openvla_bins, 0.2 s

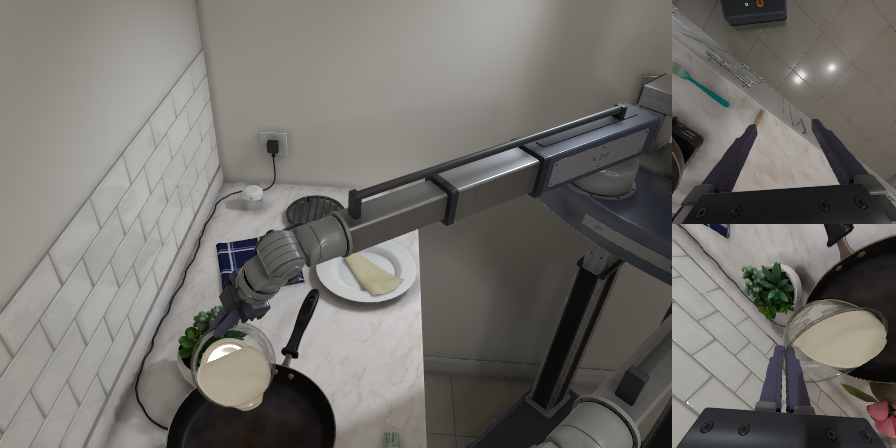R -210 186 1007, -53 58 62, 45 81 -38, 4. L 223 455 727, -1 79 61, 64 48 -60, 80. Camera 1033, 1 -79 -61

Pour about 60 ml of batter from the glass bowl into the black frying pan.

129 127 124 137 125 132 0 128 128 128 128 128 128 255
